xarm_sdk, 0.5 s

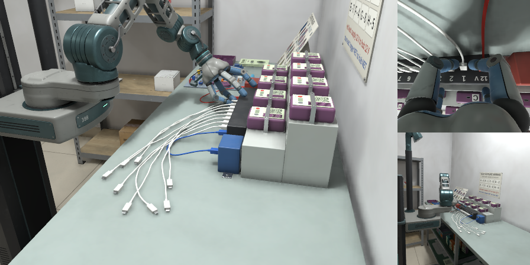R 540 348 854, 68 -11 -72, 61 64 47, 90, tips 0 -26 159, 27 0 155, 0 83 157, -87 0 158. Base. Camera 743 -795 1276, -26 86 -44, 96 28 -1
arm.set_servo_cartesian([540.4, 347.8, 854.2, 146.8, 30.3, 118.3])
arm.set_gripper_position(477)
arm.move_thumb(0.0, -26.2, 158.6)
arm.move_index(26.8, 0.0, 155.0)
arm.move_middle(0.0, 82.7, 157.5)
arm.move_ring(-86.7, 0.0, 158.0)
base.move(0.0, 0.0, 0.0)

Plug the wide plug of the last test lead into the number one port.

arm.set_servo_cartesian([528.8, 346.9, 853.9, 145.7, 30.0, 122.2])
arm.set_gripper_position(478)
arm.move_thumb(0.0, -26.1, 158.6)
arm.move_index(41.4, 0.0, 158.3)
arm.move_middle(0.0, 83.1, 157.4)
arm.move_ring(-87.1, 0.0, 157.9)
base.move(0.1, 0.0, 0.0)
